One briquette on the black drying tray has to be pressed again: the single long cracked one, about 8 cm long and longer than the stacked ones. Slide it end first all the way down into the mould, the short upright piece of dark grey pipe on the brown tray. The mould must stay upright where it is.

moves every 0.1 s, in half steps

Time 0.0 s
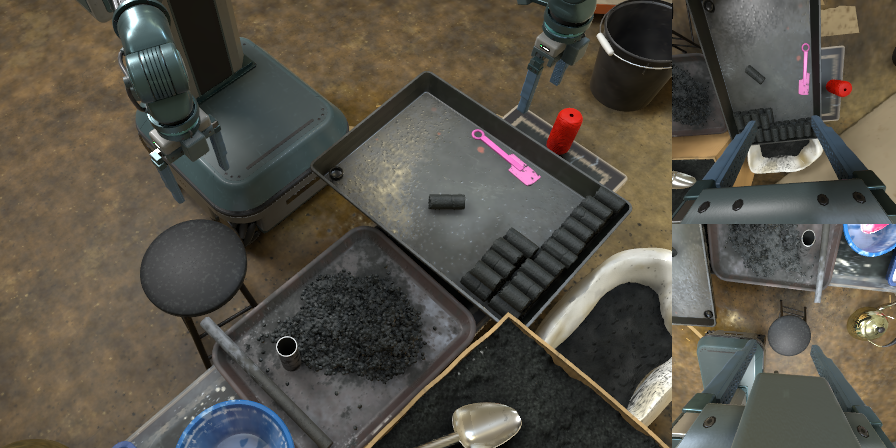C560 R438701384500600500427500431080e429638408 L582701428500600501572500569080e564638446

R498496501 L498496501500500500476
L491496500498496496500
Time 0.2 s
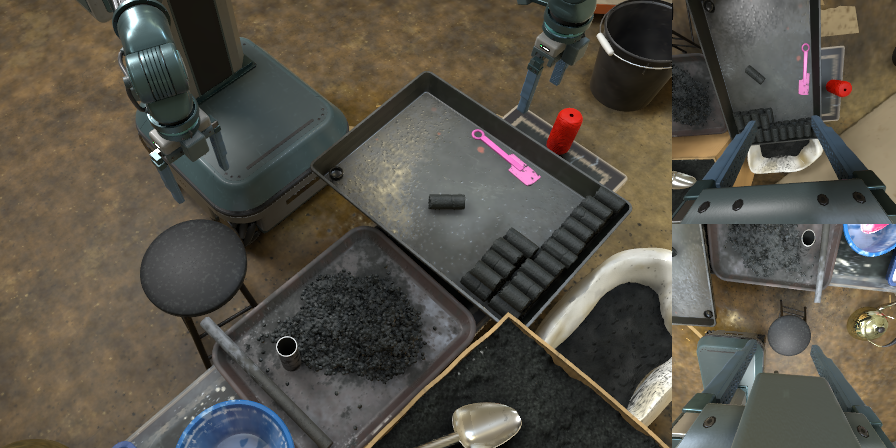C560 R438701384500600500427500431080e429638408 L582701428500600501572500569080e564638446

L479496499496488493500
R501496502 L465496497494480487500
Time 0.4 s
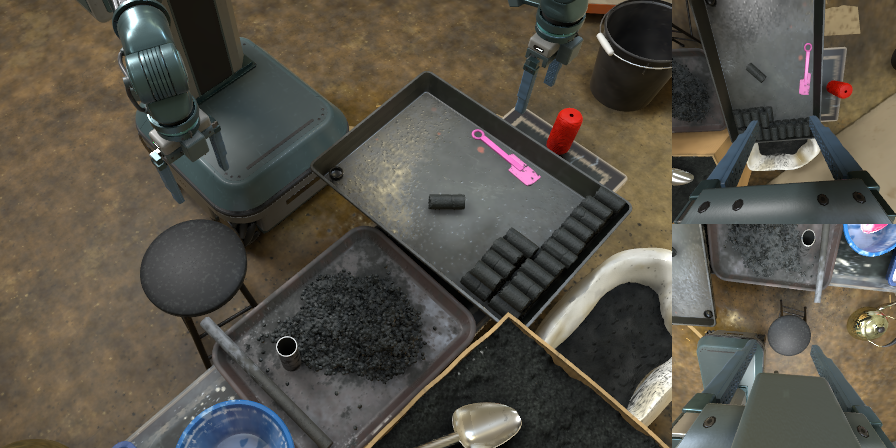C560 R438701384500600500427500431080e429638407 L579701428503600499568498573066e561638446

L454494493492474484500
L447492492491470482500
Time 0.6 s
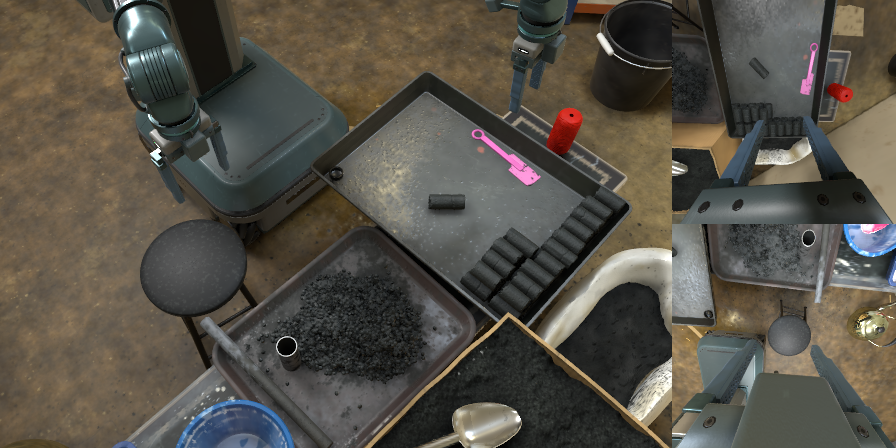C560 R438701384500600500427500431080e429638408 L574701427510599497560496580056e553638447

L448490494490470480500
L448488494490470480500
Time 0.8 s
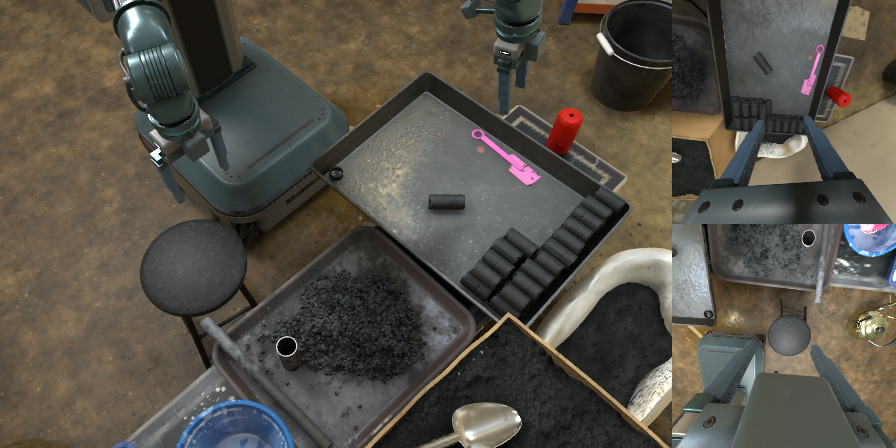C560 R438701384500600500427500431080e429638408 L569700426518598495551495586056e544638448

L448488494490470480500
L448486494491468482500
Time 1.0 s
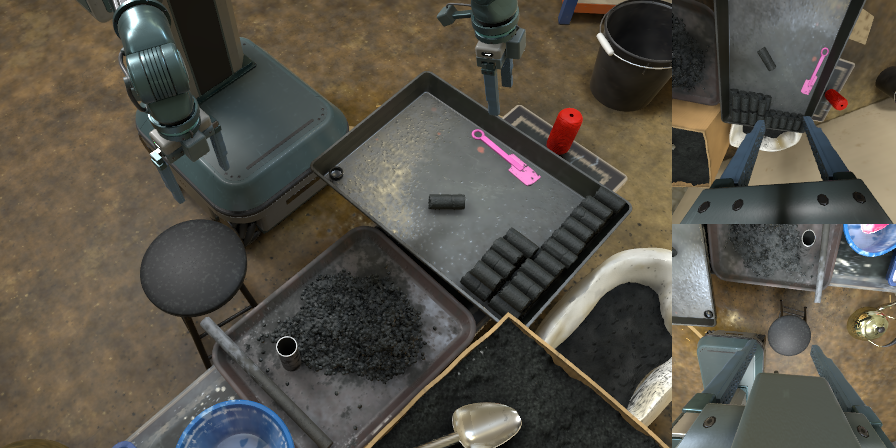C560 R438701384500600500427500431080e429638407 L565699425523597495543495590056e535638449

L448484494491468482500
L448482494491470482500
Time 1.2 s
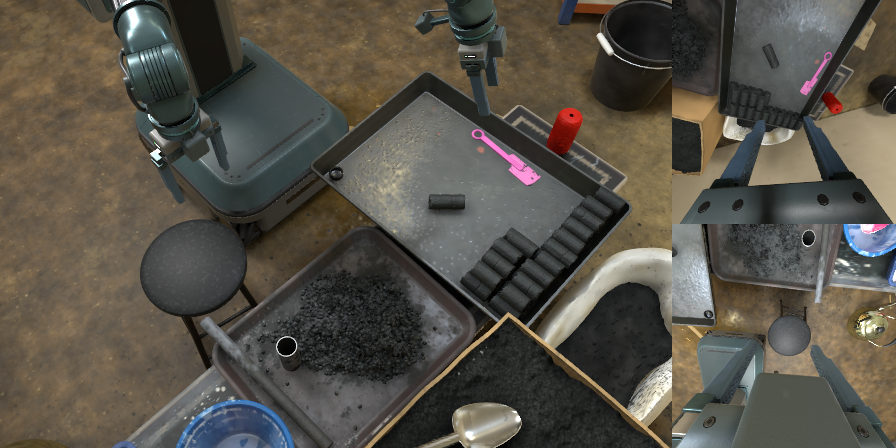C560 R438701384500600500427500431080e429638407 L558698424532595495529495595056e527638448

L446480495490470480500
L446480495490470480500
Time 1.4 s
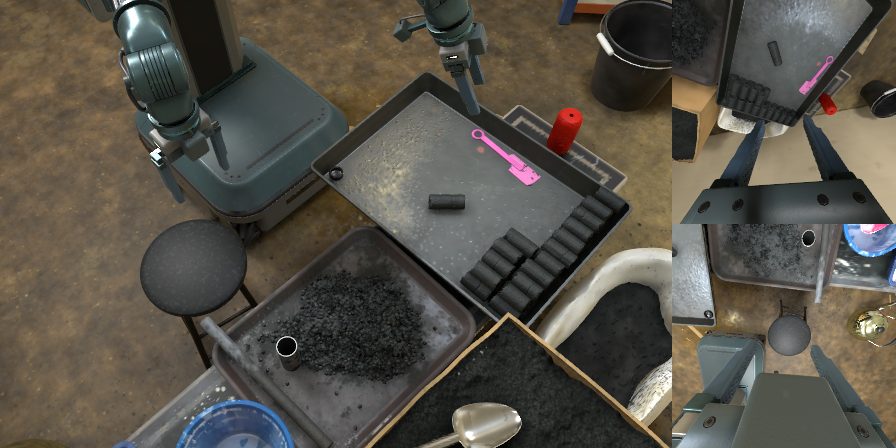C560 R438701384500600500427500431080e429638407 L553696424539592496518496598056e518638448

L449480496490470480500
L456482497492474484500
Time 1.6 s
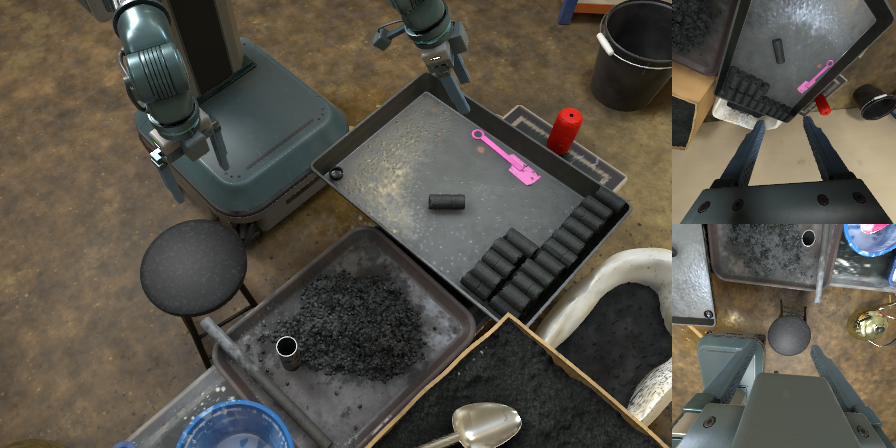C560 R438701384500600500427500431080e429638407 L548694423546589498508499600056e509638447

L466486499494480487500
R499498503 L479490499496488493500
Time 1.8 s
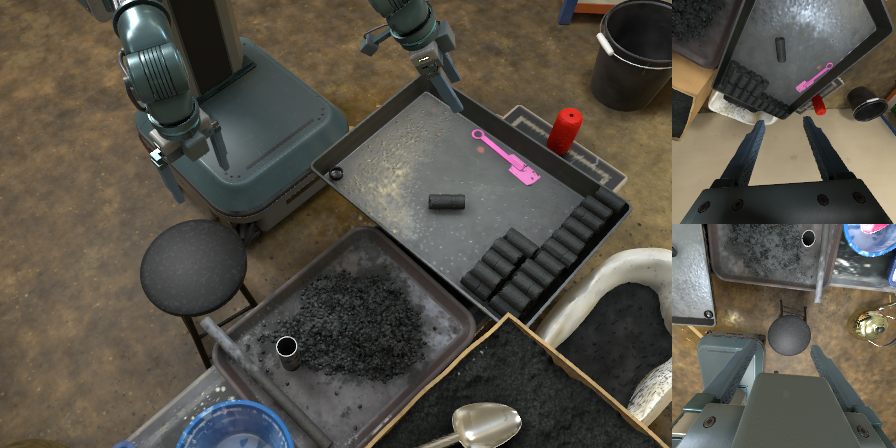C560 R438701384500600500427500431080e430638407 L544693423549587499501500600056e504638446

hold
hold
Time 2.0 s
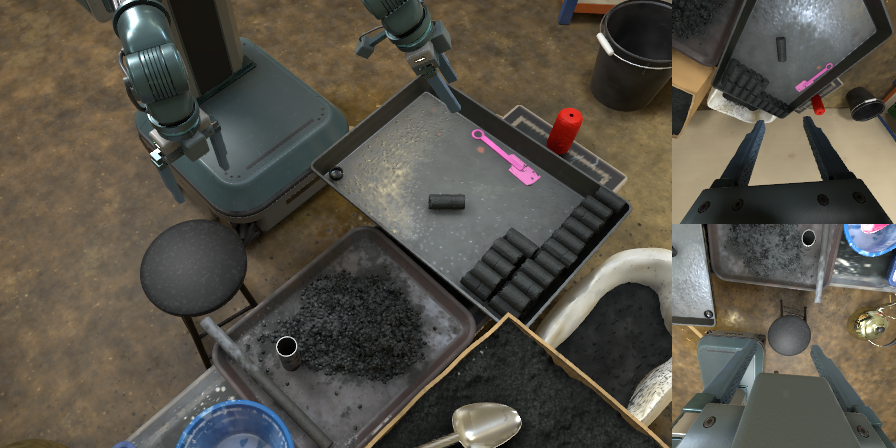C560 R438701384500600500427500431080e429638408 L544693422550587500500500600056e502638446

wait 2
L499498503
L498498505
hold
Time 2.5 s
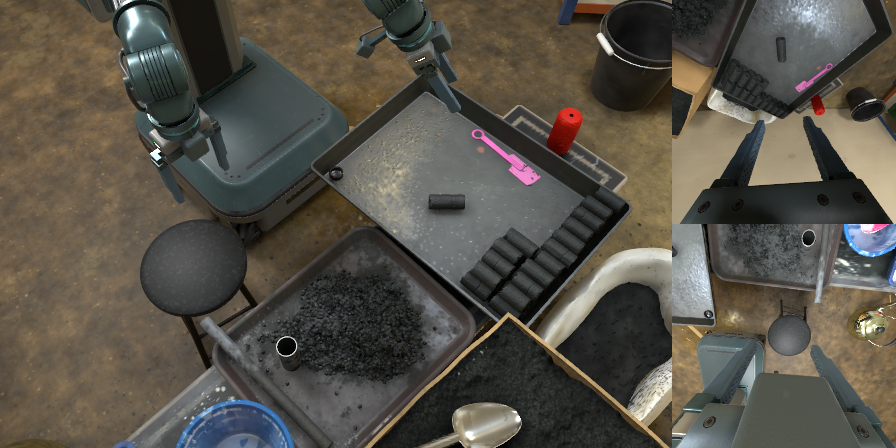C560 R438701384500600500427500431080e429638408 L544693423550587500501500600056e502638446

hold
hold
hold
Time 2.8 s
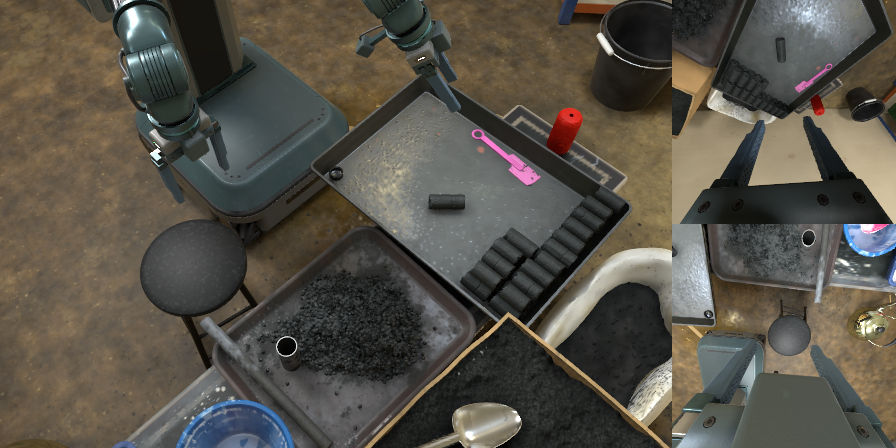C560 R438701384500600500427500431080e429638408 L544693423550587500501500600056e502638446

R499502503 L501502502
R499510503e500514500 L501510502e499514498
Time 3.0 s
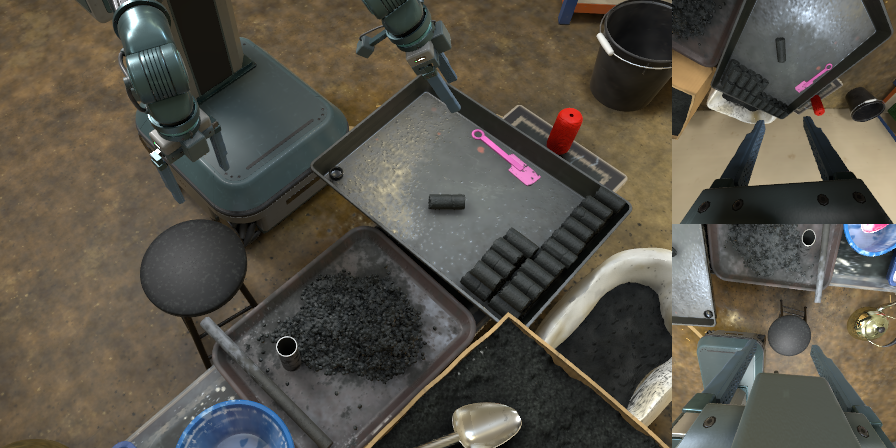C560 R438702385500600500427500431080e429639408 L544693423550587500501500600056e502639446

R500520500e500522500 L499518503e499522498
R500528500e500530500 L498528501e499530498
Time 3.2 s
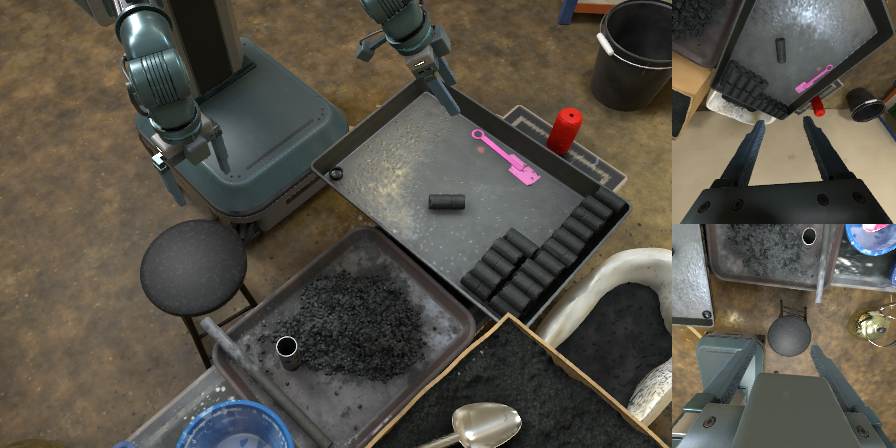C560 R438704384500600500427500431080e429641408 L544696423550587500501500600056e502641446

R499536503e500538500 L498536501e499538498
R499544503e498544501 L501544502e504544498
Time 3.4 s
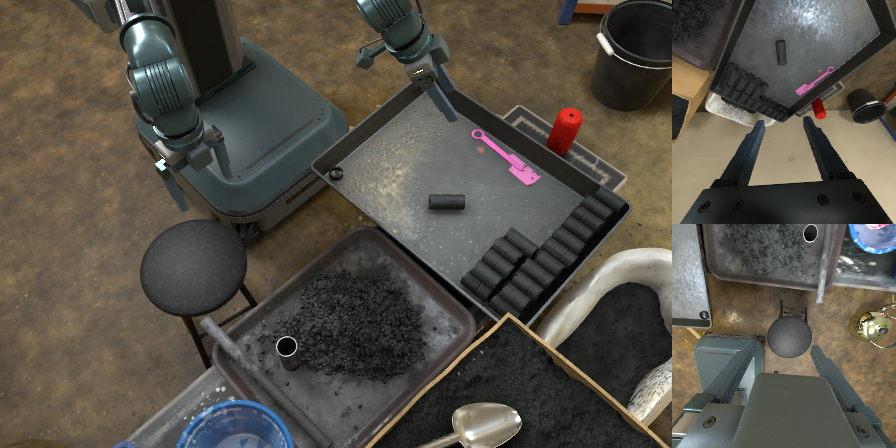C560 R438709385500600500427500431080e429645407 L544700423550587500501500600056e502645446

R499550503e500546500 L499550503e504546498
R500556500e500546500 L499556503e505546497
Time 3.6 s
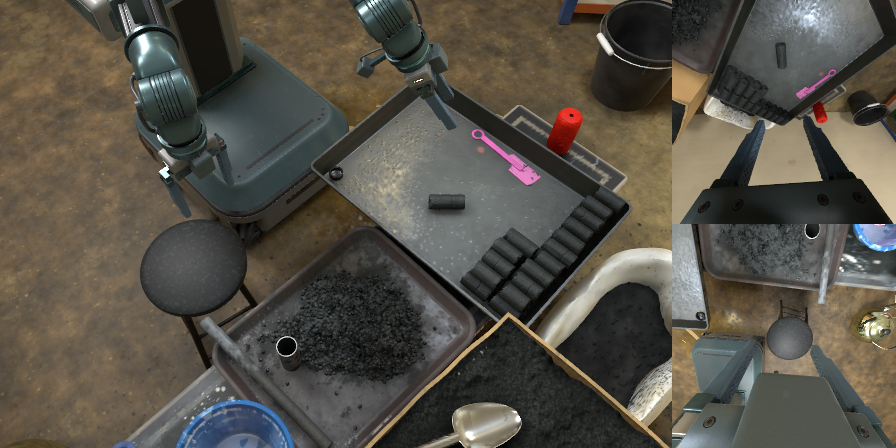C560 R438714385500600500427500431080e429650408 L544706423549587499501500600056e503650446

R501556502e500546500 L499554503e505546497
R499556503e500546500 L501552502e504546498
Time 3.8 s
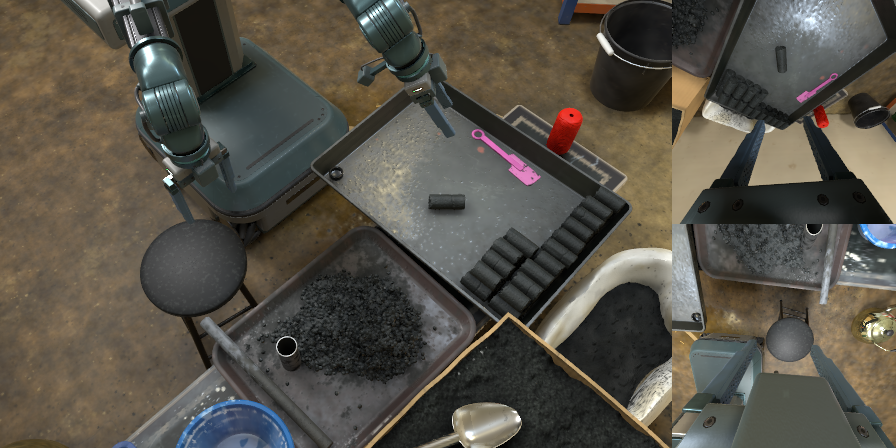C560 R438719384500600500427500431080e429655407 L544711423549587500501500600056e503655446

R499558503e498546501 L500552500e504546498
R498556501e500546500 L498552501e501546497
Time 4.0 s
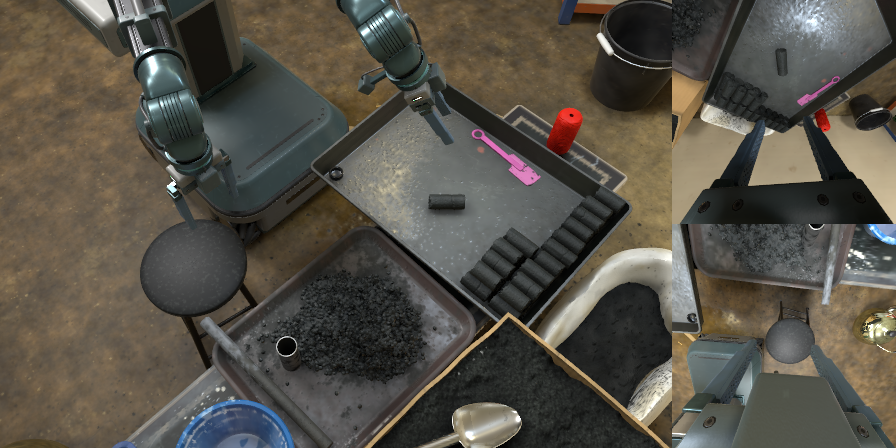C560 R438724384500600500427500431080e429660408 L544716423548588500501500600056e503660446

R500556500e500546500 L499552503e500546500
R501556502e500546500 L499552503e500546500
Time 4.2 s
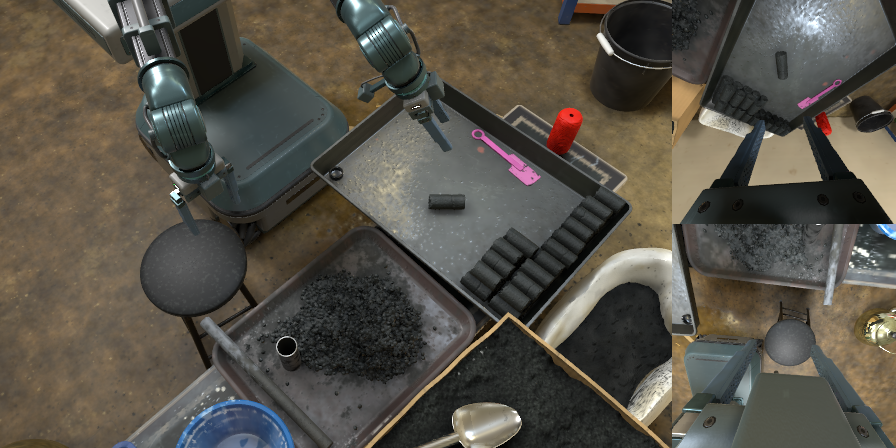C560 R438729384500600500427500431080e429665407 L544721423548588500501500600056e503665446

R501556502e500546500 L501552502e502546499
R499556503e500546500 L499552503e501546497
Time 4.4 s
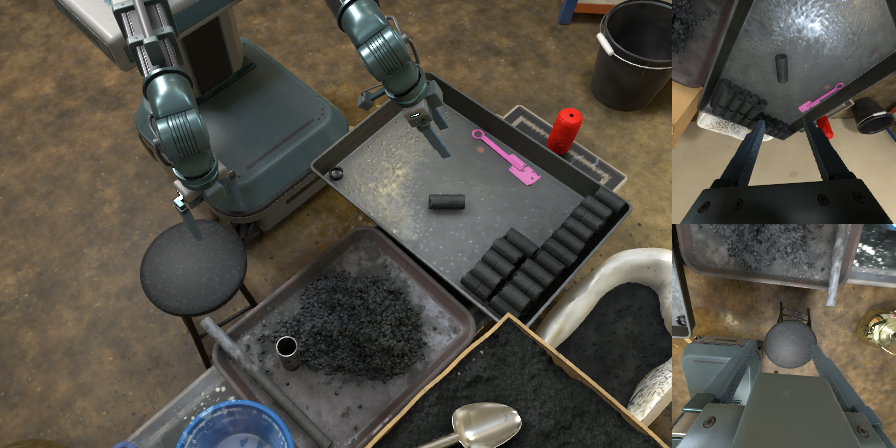C560 R438734384500600500427500431080e429670407 L544726423548588500501500600056e503670446

R498556501e498546501 L499550503e501546497
R498556501e500546500 L498552501e501546497
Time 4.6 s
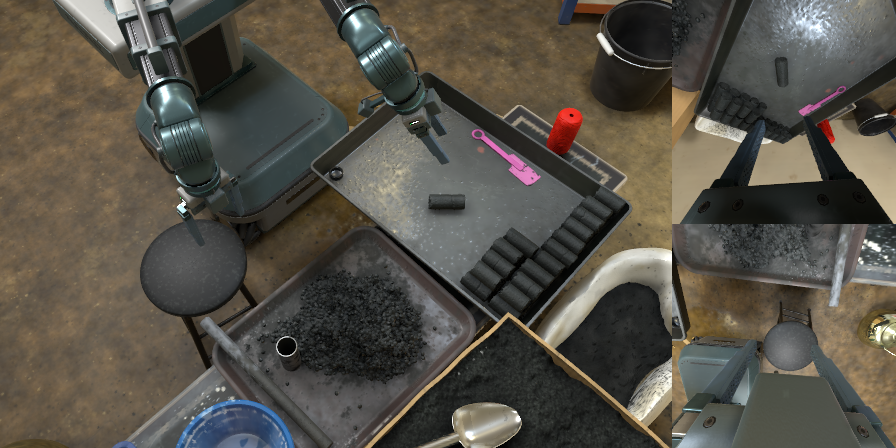C560 R438739384500600500427500431080e429675407 L544731423548587500501500600056e503675446

R501556502e500546500 L500552500e501546497
R501556502e500546500 L501552502e501546497
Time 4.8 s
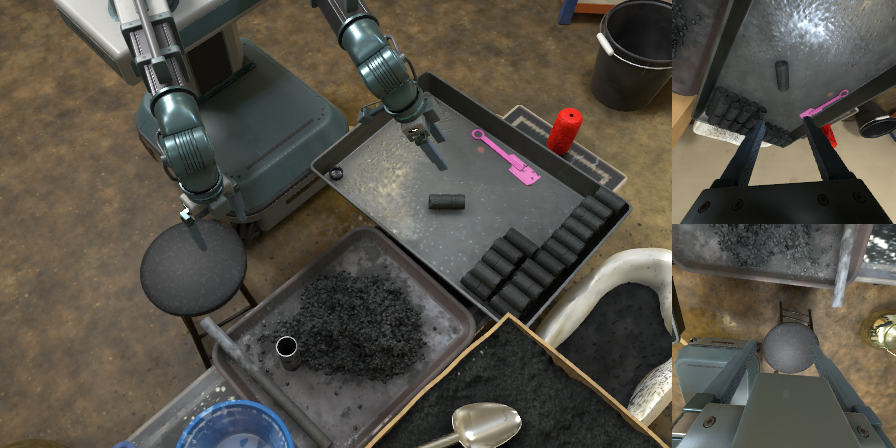C560 R438744384500600500427500431080e429680407 L544736423548588500501500600056e503680446

R499554503e500546500 L501550502e500546500
R498558501e498546501 L499552503e502546499
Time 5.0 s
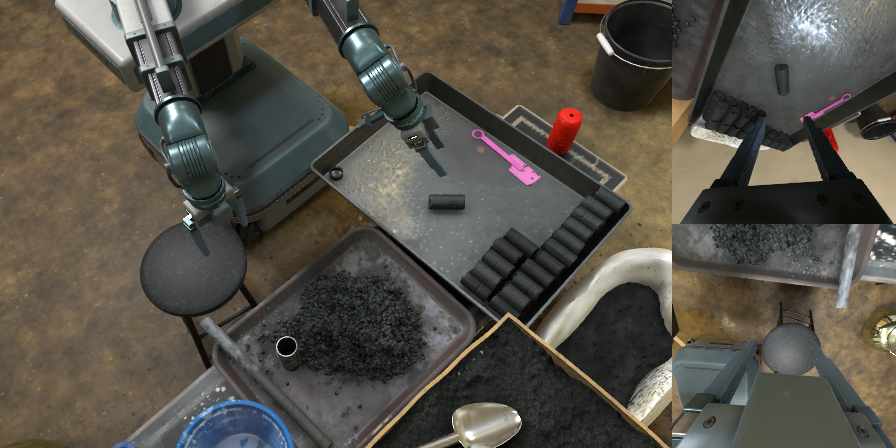C560 R438749385500600500427500431080e429685408 L544741423548587500501500600056e503685446

R498556501e500546500 L498550501e499546498
R501556502e500546500 L498552501e501546497
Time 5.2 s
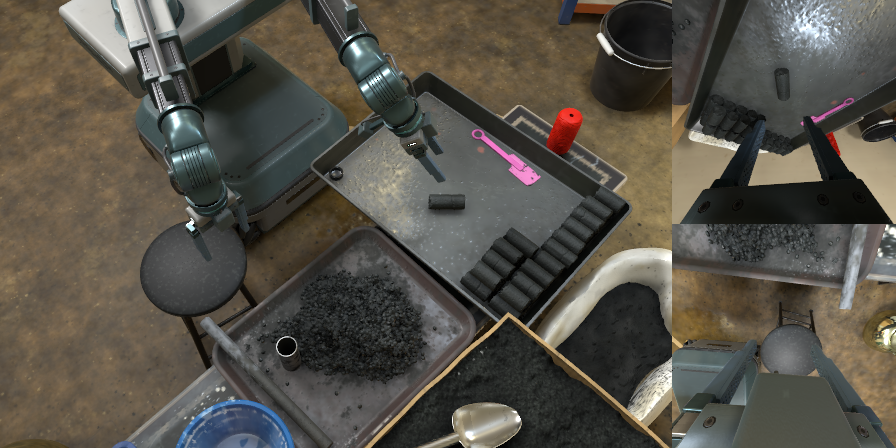C560 R438754384500600500427500431080e429690407 L544746423549587500501500600056e503690446

R501556502e500546500 L500552500e501546497
R501558502e500546500 L501554502e502546499
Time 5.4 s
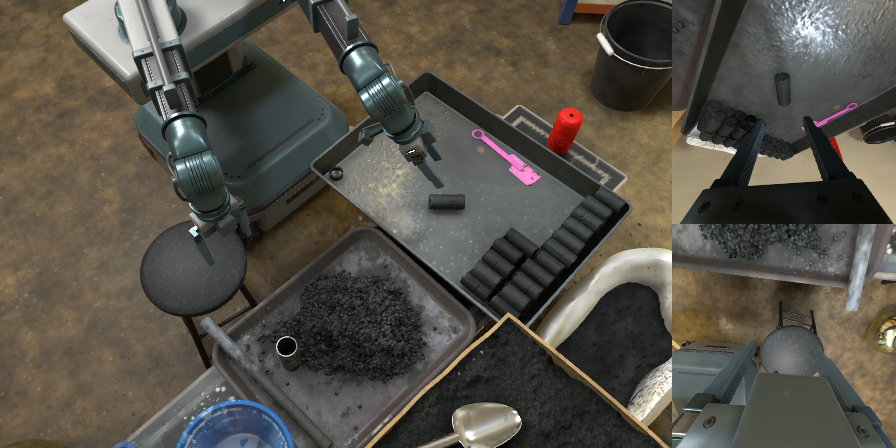C560 R438759384500600500427500431080e429695407 L544751423548588500501500600056e503695446

R498556501e500546500 L499552503e502546499
R498556501e500546500 L499552503e500546500
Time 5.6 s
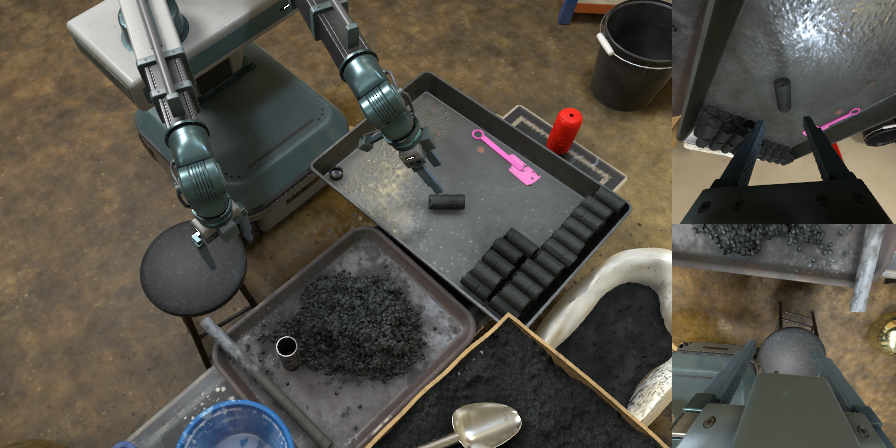C560 R438764384500600500427500431080e429700407 L544756423548588500501500600056e503700446

R498556501e500546500 L498550501e499546498
R501550502e500546500 L500546500e497546499
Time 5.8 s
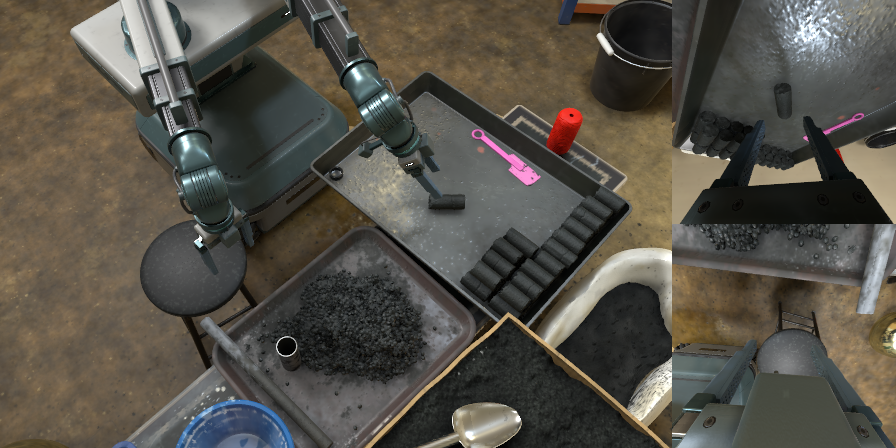C560 R438769384500600500427500431080e429705407 L544761423549587500501500600056e503705446

R501544502e500546500 L500538500e493546499
R501532502e500534500 L501528502e496534500
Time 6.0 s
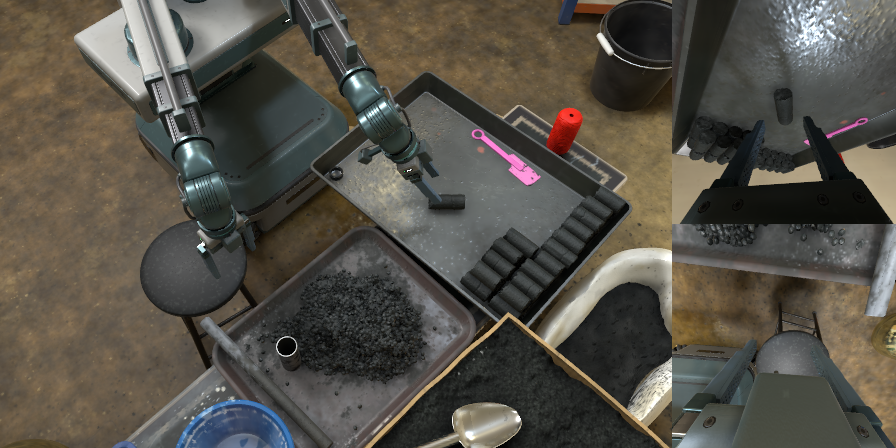C560 R438774385500600500427500431080e429710407 L544765423550587500501500600056e503710446

R498518501e500520500 L499516503e497520499
L499504503
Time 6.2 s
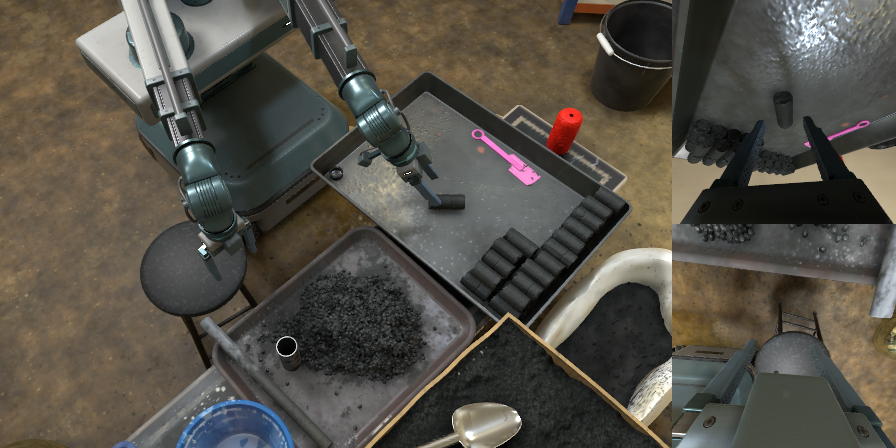C560 R438775385500600500427500431080e429712407 L544767423550587500501500600056e502712446

hold
R501496502
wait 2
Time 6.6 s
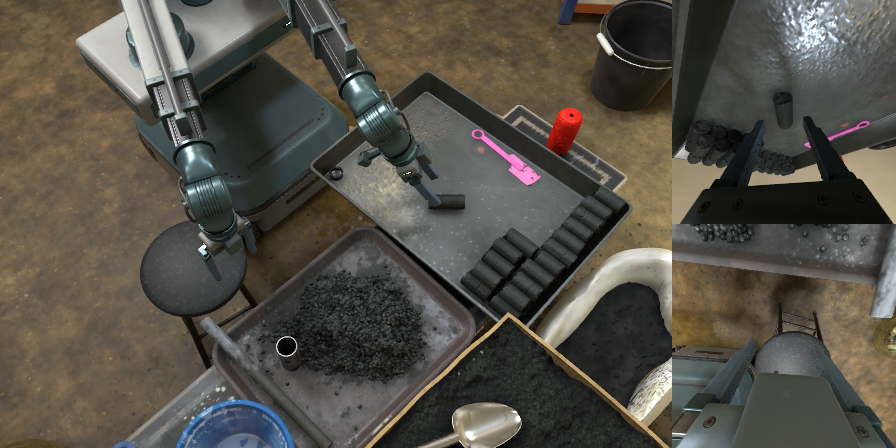C560 R438775385500600500427500431080e429712408 L544767423550587500501500600056e502712446

hold
R500504500e500508500 L500504500e499508498
R500520500e500522500 L500518500e499522498
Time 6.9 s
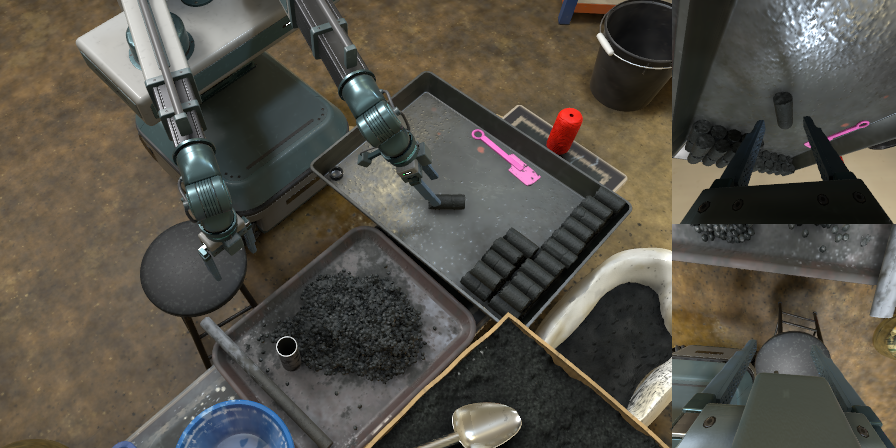C560 R438775385500600500427500431080e429713407 L544767423550587499501500600056e502713446

R498536501e500538500 L500536500e501538497
R499548503e498546501 L499548503e502546499
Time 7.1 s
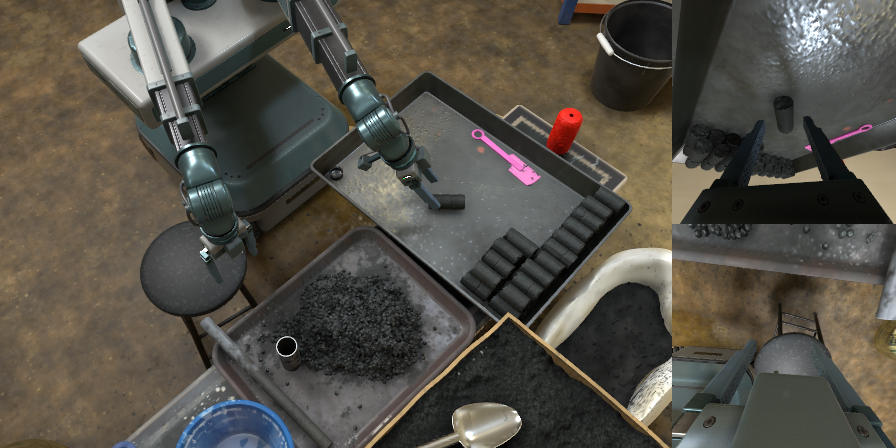C560 R438779384500600500427500431080e429716407 L544771423550587500501500600056e502716446

R501550502e500546500 L499550503e504546498
R501544502e500546500 L501542502e499546498
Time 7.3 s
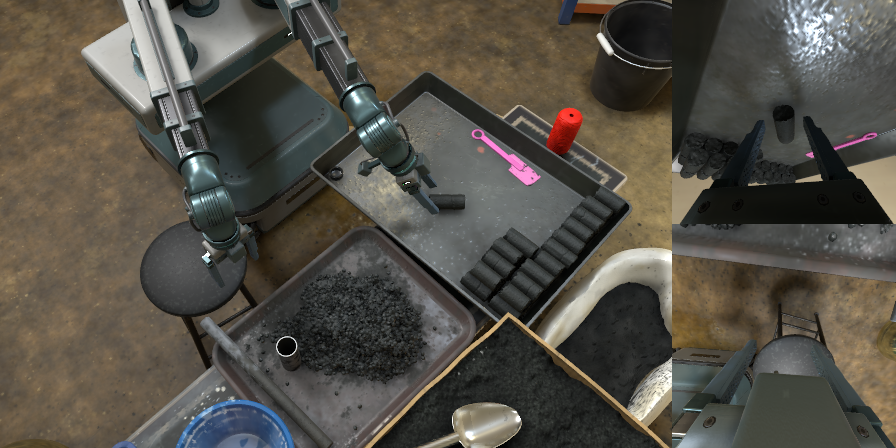C560 R438784385500600500427500431080e429721408 L544776423549587499501500600056e503721446

R500530500e500534500 L500530500e499534498
R498512501
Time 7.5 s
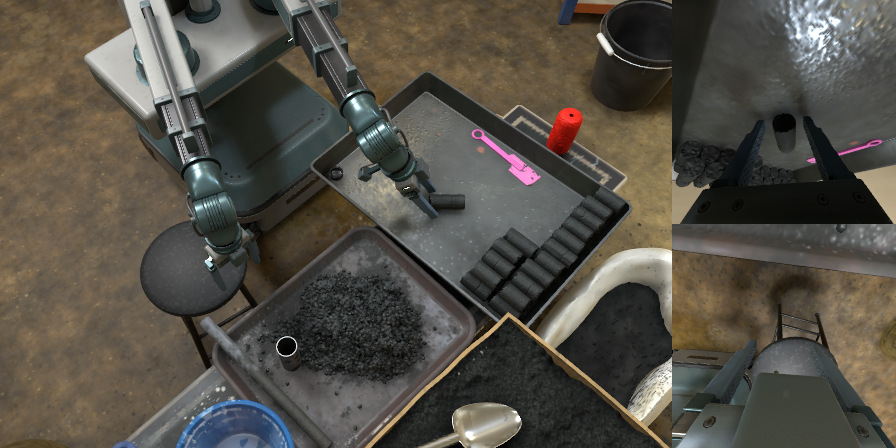C560 R438788385500600500427500431080e429726408 L544780423550587500501500600056e502726446

hold
hold
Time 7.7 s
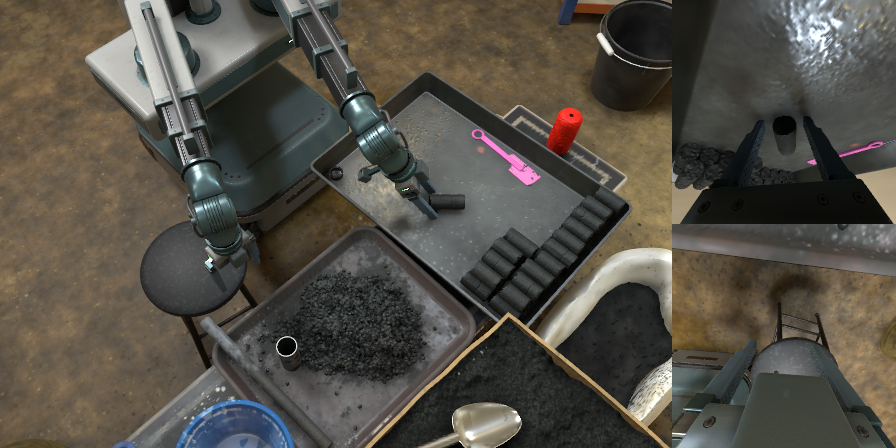C560 R438789385500600500427500431080e429726408 L544780423550587499501500600056e502726446

hold
L504496503500500500474
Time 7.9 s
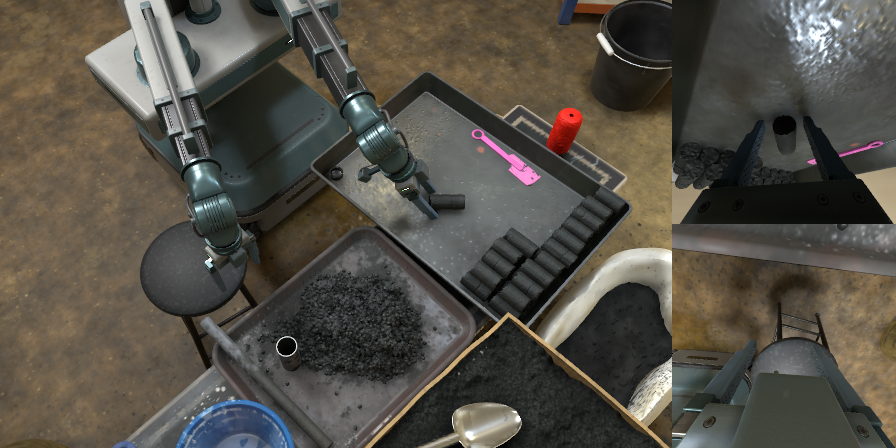C560 R438789385500600500427500431080e429726408 L544780423550587500501500600056e502726446

L506496504500502500500
hold
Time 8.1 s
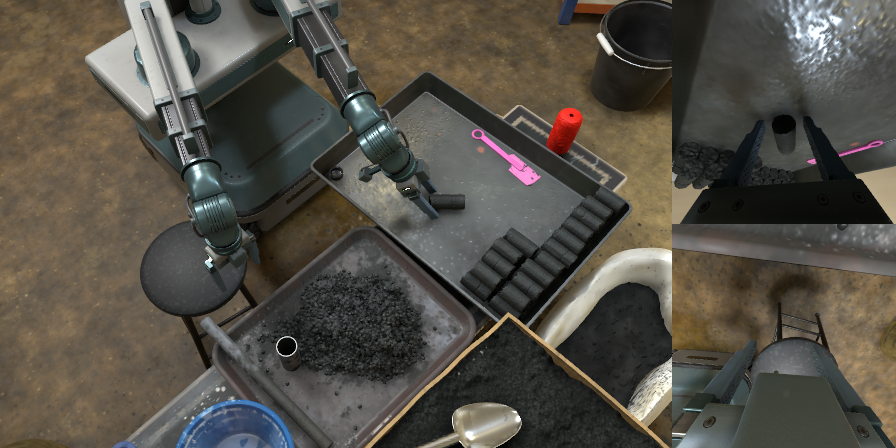C560 R438789385500600500427500431080e429726408 L544780423550587499501500600055e503726446

L501498502500502500500
hold
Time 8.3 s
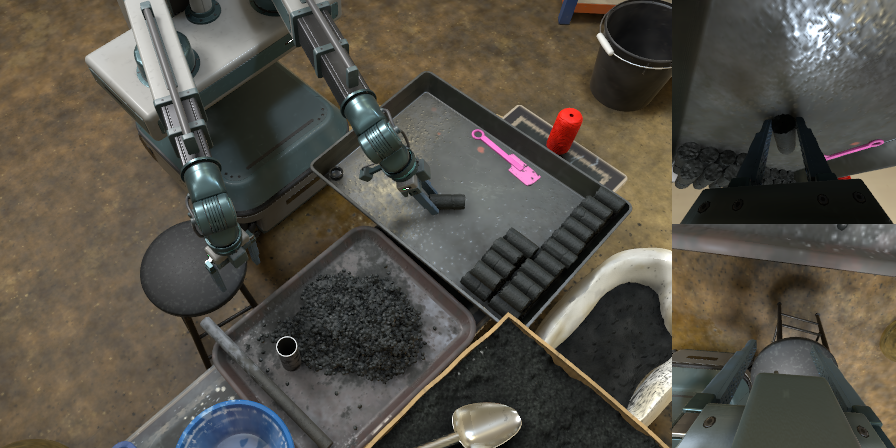C560 R438789385500600500427500431080e429726408 L545780423550587499502500600033e503726446

hold
hold
L500496500500500500497
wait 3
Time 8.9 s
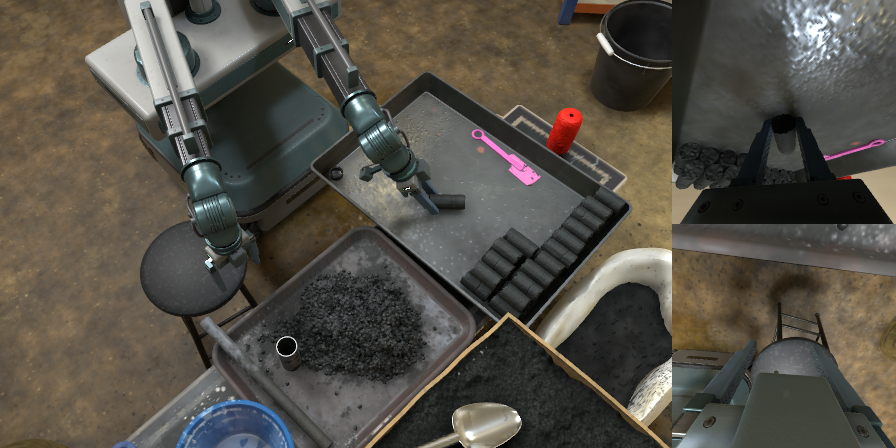C560 R438789385500600500427500431080e429726408 L545780423550587499502500600033e503726446

R500492500 L501492502
R500480500e500482500 L501478502e498482501
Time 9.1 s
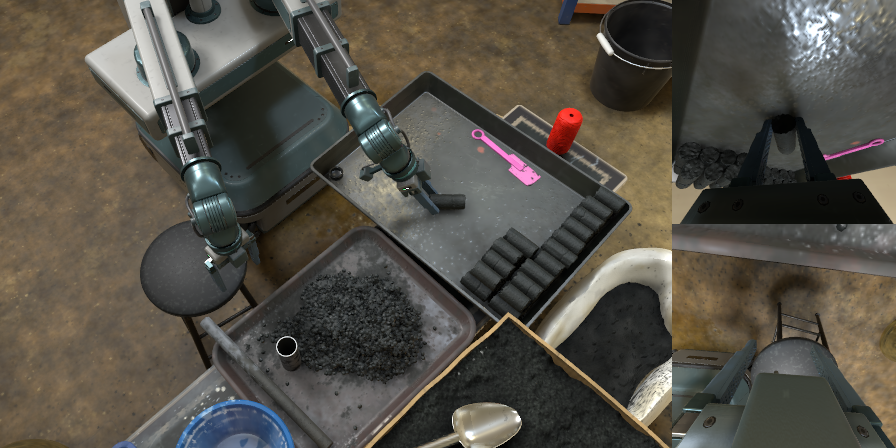C560 R438788384500600500427500431080e429725407 L545780423550587499502500600033e503725446

R501462502e500466500 L498462501e498466501
R501452502e501456502 L498452501e497456499
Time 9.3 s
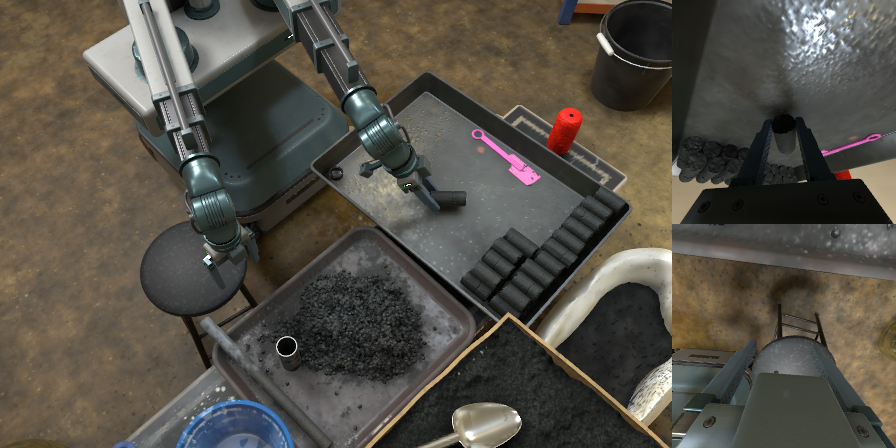C560 R438784385500600500427500431080e429722407 L545775423550587499502500600033e503722446

R501452502e500456500 L498452501e498456501
R498466501e500468500 L501464502e498468501
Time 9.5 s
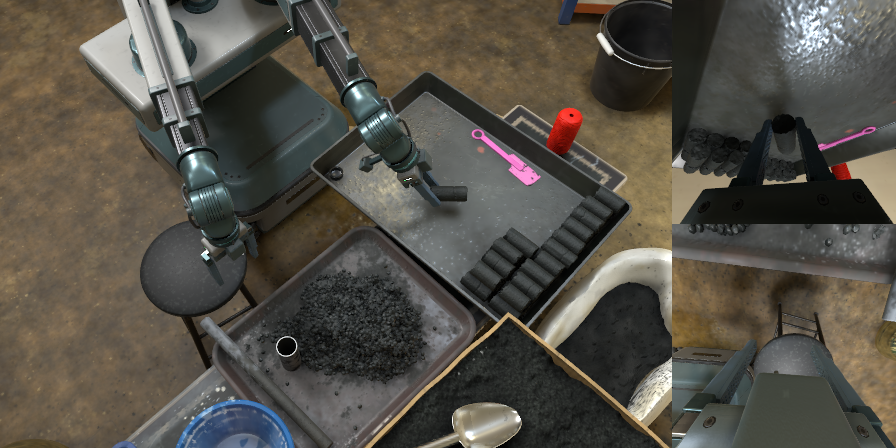C560 R438779385500600500427500431080e429717407 L545771423550587499502500600033e503717446

R498482501
hold
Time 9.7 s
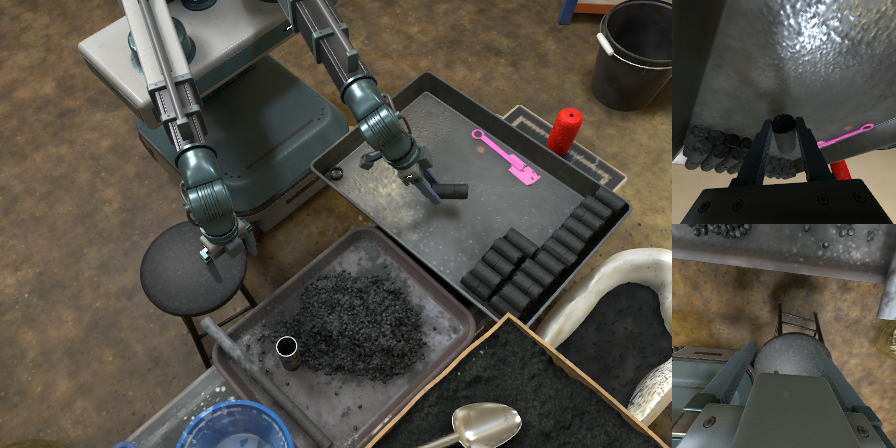C560 R438778385500600500427500431080e429715407 L545770423550587499502500600033e503715446

hold
L498496501499500498500
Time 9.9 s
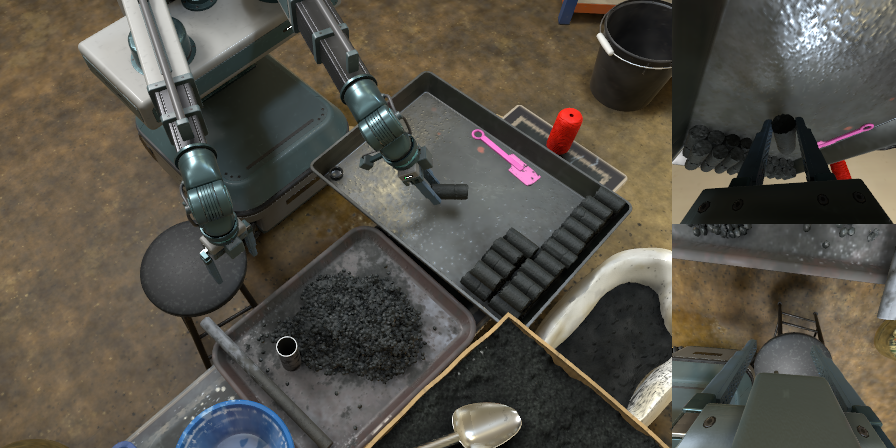C560 R438778384500600500427500431080e429716407 L545770423550587499502500600033e503716446

hold
L500496500497500499500
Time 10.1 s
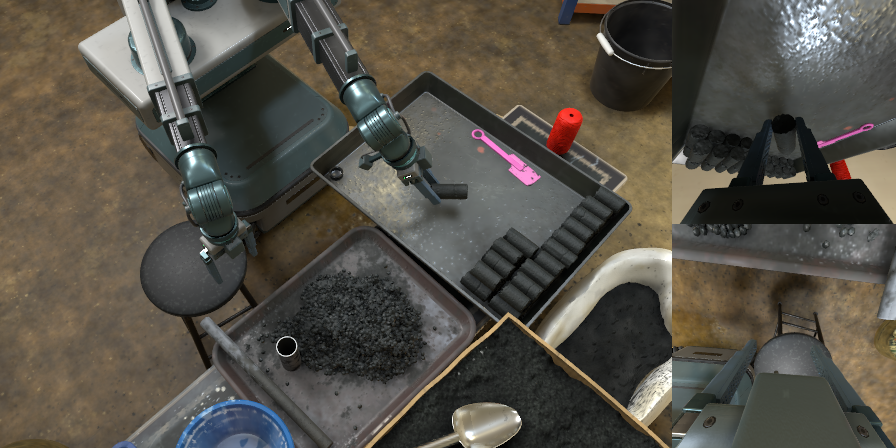C560 R438778384500600500427500431080e429716407 L545770423550586499502500600033e503716446

L500492500489502496500
L497486499481504494500
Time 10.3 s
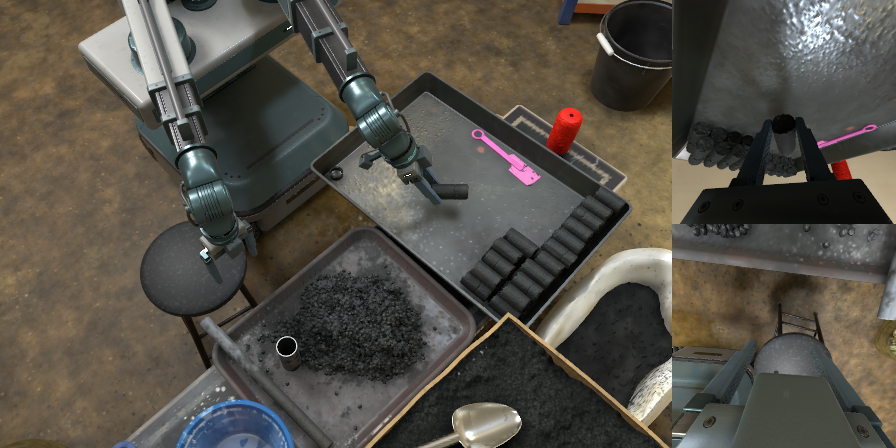C560 R438778384500600500427500431080e429716407 L545770423551586496502503600033e502716448

L494480496471506492500
L491476491464506491500
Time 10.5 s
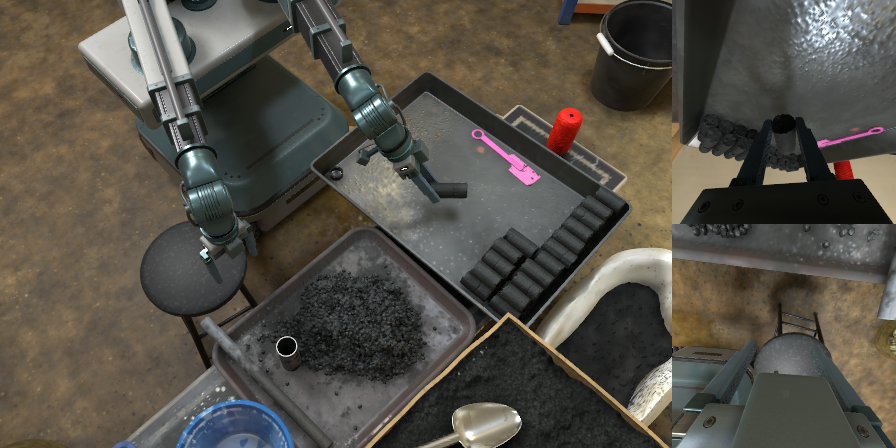C560 R438778384500600500427500431080e429716407 L544768422554583484505515599033e500716453

L487472486461506493500
L480468481461508497500
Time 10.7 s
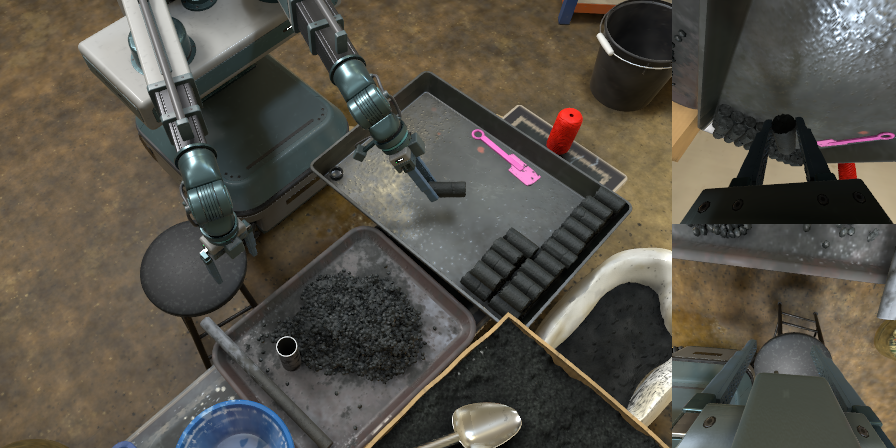C560 R438778384500600500427500431080e429716407 L542765420555578472508529595033e498716459

L474468475458508501500
L470468470460508504500
